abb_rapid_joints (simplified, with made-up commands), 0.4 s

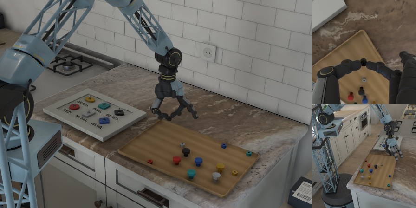R joints 16 50 -14 95 16 34 17, 707 -324 988, 3 -5 -100, 57 -82 6, 11, tips 0 -19 158, 30 105 171, 0 15 160, -30 105 171. Torso joints 679. Camera -863 -718 1913, 85 25 -47, 29 -96 2
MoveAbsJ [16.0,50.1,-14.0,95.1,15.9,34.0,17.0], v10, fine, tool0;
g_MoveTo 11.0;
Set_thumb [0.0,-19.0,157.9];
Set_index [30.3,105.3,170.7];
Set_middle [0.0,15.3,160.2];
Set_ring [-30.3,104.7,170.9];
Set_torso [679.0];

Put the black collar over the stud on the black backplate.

MoveAbsJ [5.3,49.3,-16.3,97.9,18.4,33.4,25.8], v300, fine, tool0;
g_MoveTo 0.0;
Set_thumb [0.0,-16.7,156.6];
Set_index [30.3,105.4,170.6];
Set_middle [0.0,12.3,158.5];
Set_ring [-30.3,104.8,170.8];
Set_torso [680.4];
